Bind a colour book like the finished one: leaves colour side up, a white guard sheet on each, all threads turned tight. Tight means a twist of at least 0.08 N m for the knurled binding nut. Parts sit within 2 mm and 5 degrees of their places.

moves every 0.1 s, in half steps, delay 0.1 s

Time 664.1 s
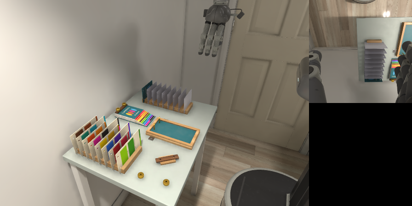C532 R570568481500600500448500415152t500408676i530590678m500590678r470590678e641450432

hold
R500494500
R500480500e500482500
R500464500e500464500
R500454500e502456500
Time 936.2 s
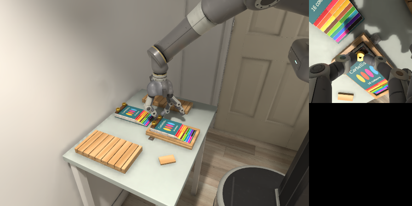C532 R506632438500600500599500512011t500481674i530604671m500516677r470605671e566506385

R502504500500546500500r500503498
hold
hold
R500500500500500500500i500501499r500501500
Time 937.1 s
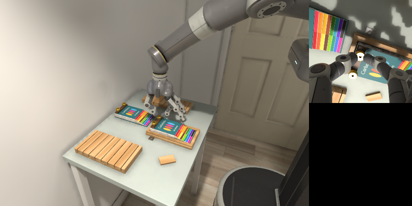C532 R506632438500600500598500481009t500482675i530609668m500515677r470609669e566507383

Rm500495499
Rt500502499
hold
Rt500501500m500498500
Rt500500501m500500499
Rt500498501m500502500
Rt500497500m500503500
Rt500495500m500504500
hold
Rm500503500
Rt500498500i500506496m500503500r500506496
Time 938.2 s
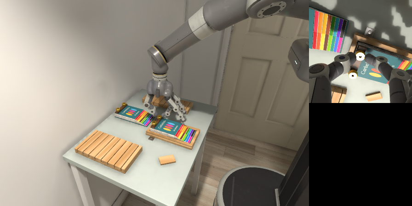C532 R506632438500600500598500481018t500478675i530609668m500519677r470609669e566507383

R500504500t500498501i500510493m500503501r500510493
R500510500500498500500t500498501i500511492r500512491
R502512500i500509493r500509493
R502508500i500507495r500506495
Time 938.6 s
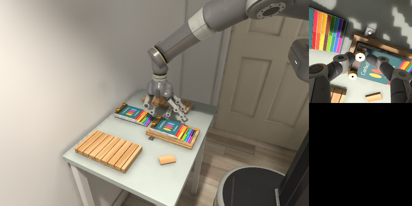C532 R506634438500600500598500482023t500476676i530619662m500522678r470620661e566508383

Rt500499500m500501500
R500500500
hold
Rt500505500i500500499m500495500r500501499
Rm500496500
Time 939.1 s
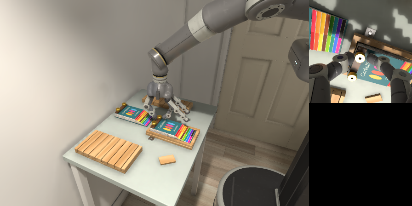C532 R506634438500600500598500482024t500475676i530624657m500523678r470624658e566508383

Rt500505500i500501499m500495500
Rt500499500m500495500
Rt500505498i500499501m500494498r500500499
Rt500510496i500494506m500487495r500497502
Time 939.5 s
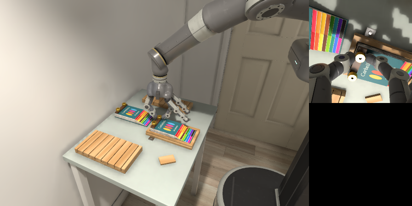C532 R506634438500600500598500482018t500477676i530625657m500518678r470623659e566508383

Rt500513495i500493506m500484493r500493505
Rt500509497i500492506m500490496r500493506
Rt500507498i500492506m500492497r500495504
R500498500500502500500t500508497i500492506m500490496r500497502
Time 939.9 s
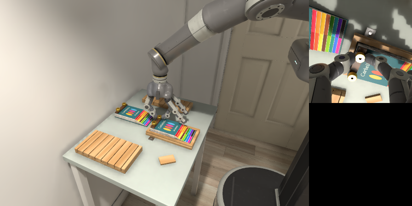C532 R506634438500600500598500482016t500479676i530616664m500518678r470612667e566508383

R500498500500504500500t500507498i500492505m500491497r500496502
R500500500500506500500t500506498i500492505m500492497r500497502
R500500500500514500500t500507498i500492505m500491497r500496502
R500498500500522500500t500508497i500492505m500489496r500494503
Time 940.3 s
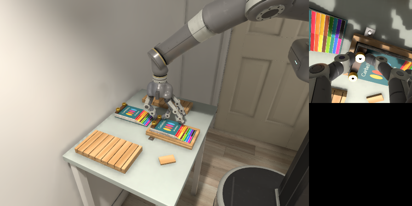C532 R506634438500600500597500476017t500478676i530606670m500518678r470608670e566509383

R502500500500530500500t500506498i500492505m500492497r500495503
R502500500500536500500i500493504r500494503
R500498500500538500500r500495503
R500500500500538500500t500508497i500498501m500490496r500496502
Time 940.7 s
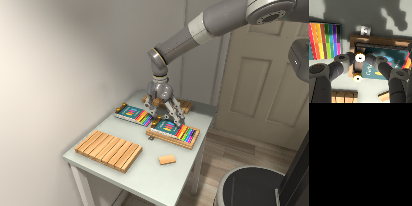C532 R506634438500600500588500452017t500478676i530598675m500518678r470601674e566511381

R502500502500538500500t500509497m500488495r500497501
R502500502500538500500t500511496m500487495
R502500502500530500500t500512496m500485494r500498501
R502498500500514500500t500513495m500483493r500497501
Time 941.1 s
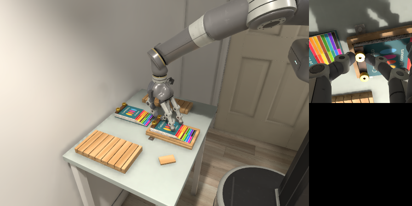C532 R506634438500600500572500430015t500479676i530597676m500517677r470597675e567514379

Rt500514495i500499500m500482493
hold
Rm500483493
Rt500508497m500490496
Rt500501500m500499500
Rt500499500m500501500
Rt500497500m500503500
R500500502t500497500m500503500
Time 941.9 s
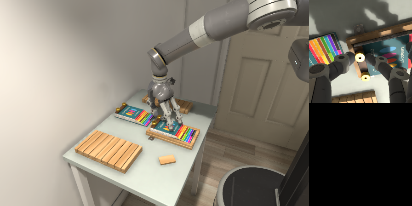C532 R506634438500600500571500430019t500477676i530596676m500519677r470594676e567514379

hold
Ri500504498m500502500r500504498
Ri500515492m500502500r500515492
R500496500i500519489r500517491
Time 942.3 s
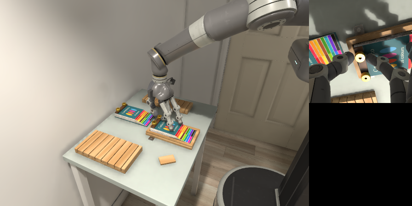C532 R506634438500600500571500430023t500475676i530601674m500521677r470599674e567514379

R500488500i500518489m500502501r500516490
R500478500i500513490r500515489
R500468500i500509493r500513490
R500470500
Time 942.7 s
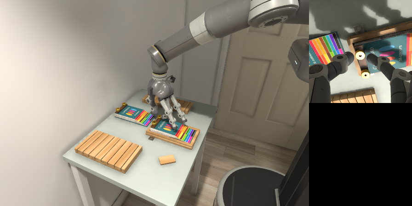C532 R506631438500600500571500430025t500475676i530618663m500523678r470617663e567512379

R502484500r500505496
Ri500505496
Ri500504496r500502499
Ri500503497
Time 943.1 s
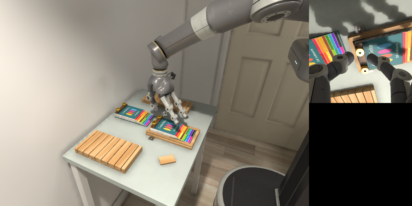C532 R506628438500600500571500430025t500475676i530623659m500523678r470624658e568509378

R500500500500480500500
R500500500500438500500e497484512
R500500500500406500500
R500500502500396500500
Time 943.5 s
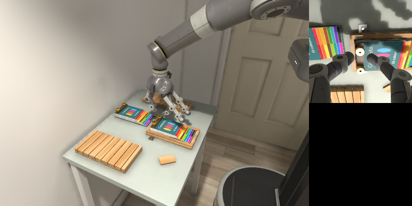C532 R506628438500600501589500455025t500475676i530624657m500523678r470625657e568508380

R500498502500396500500
R500498502500396500500
R500500500500396498500
R498500498500396498500
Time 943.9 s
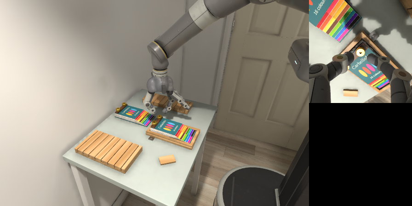C532 R506628438500600501590500543025t500475676i530625657m500523678r470625657e566498389

R498500496498396500500
R495498492498396500500e499474532
R495498490500396500500e499478530
R495500488500396500500e499478536
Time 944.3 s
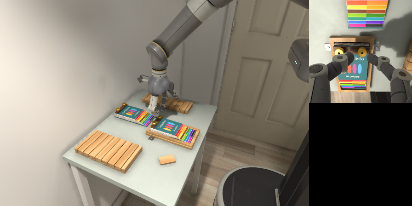C532 R505628436500600500531500595025t500475676i530625657m500523678r470625657e566492397

R493500491500396500500
R493500489500396500500
R493500487500396500500
R493500485500396498500
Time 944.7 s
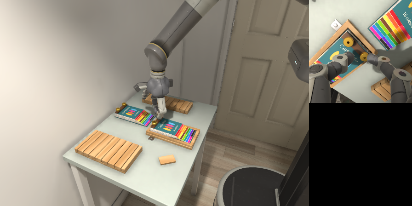C532 R503628434500600501452499588025t500475676i530625657m500523678r470625657e566487405

R493500485500396498500
R493500485498396500500
R493500487498396500500
R493500487500398500500
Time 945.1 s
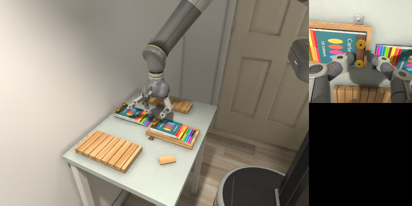C532 R502628430500600500403500526025t500475676i530625657m500523678r470625657e566485414

R493500487500396500500
R493500487500396500500e498500528
R495500488500396500500e498500528
R497500490500396500500e499500532
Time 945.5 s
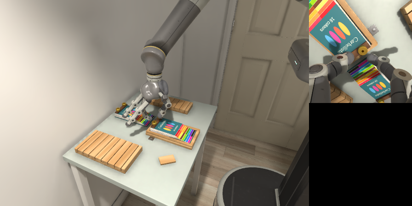C532 R500628427500600500415500448025t500475676i530625657m500523678r470625657e565485421

R497500492500396500500
R497502494500398498500
R500502496500398498500
R500502498500396500500
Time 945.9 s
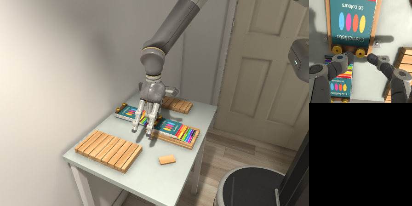C532 R500628426500600500479500402025t500475676i530625657m500523678r470625657e565486429

R502500500498396500500
R502502500498396500500
R500502502500396500500
R500502500500396500500
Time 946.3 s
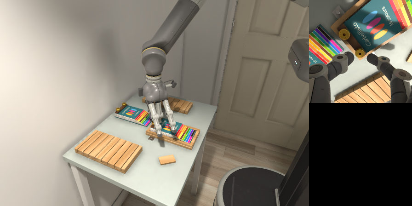C532 R500629426500600500556500417025t500475676i530625657m500523678r470625657e566487438

R500504500500416500500
R500514502500460500500
R500520500500492500500
R500518498500500500500
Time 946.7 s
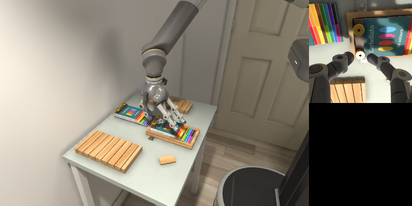C532 R500631426500600500583500445025t500475676i530625657m500523678r470625657e566490442

R500510500
hold
hold
hold
Rt500506500m500494500
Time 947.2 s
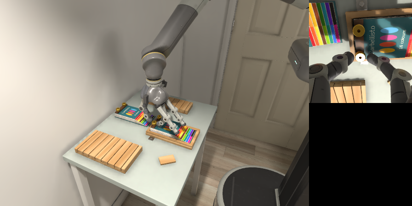C532 R500633426500600500583500445025t500475676i530625657m500523678r470625657e565491442

hold
R500500500500502500500m500494500
R500500500500510500500t500503499i500499501m500496498r500499501
R502502500500548500500t500506497i500493506m500491496r500495504
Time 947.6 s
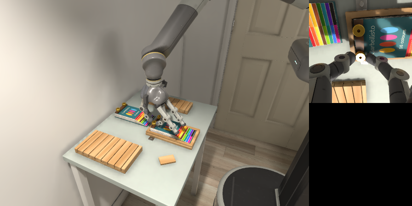C532 R500633426500600500581500442018t500478677i530624657m500520679r470625657e565491441

R500502498500590500500t500507497m500488495r500493506e497492464
R500500498500610500500t500507497i500492506r500493506
R500498498500614500500t500507497i500492506m500489496r500492506
R500498500500614500500t500508497i500492506r500492506
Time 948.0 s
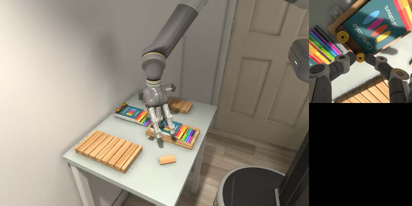C532 R500633426500600500528500404016t500479676i530617663m500518678r470618663e565490435

R498500500500612500500i500492505r500492506
R498500500500612500500t500508497i500492505m500488495r500492505
R500498500500614500500i500492505m500488496r500492505
R500498500500614500500i500492505r500494504e500498450
